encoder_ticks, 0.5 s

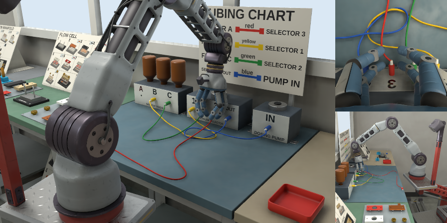R joints 9 36 92 0 63 -87, 827 -90 56, -20 3 -98, 21 98 -1, 24, tips 18 -20 147, 18 20 147, -18 21 147, -18 -21 147. Torso joints 405. Base. Camera -270 -540 512, 82 46 -35, 48 -88 -3
2156,2459,3097,2049,2770,1054,24,18,-20,147,18,20,147,-18,21,147,-18,-21,147,405,0,0,2048

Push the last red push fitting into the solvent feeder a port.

2105,2349,3224,2037,2752,1010,24,18,-20,147,18,20,147,-18,21,147,-18,-20,147,405,0,0,2048
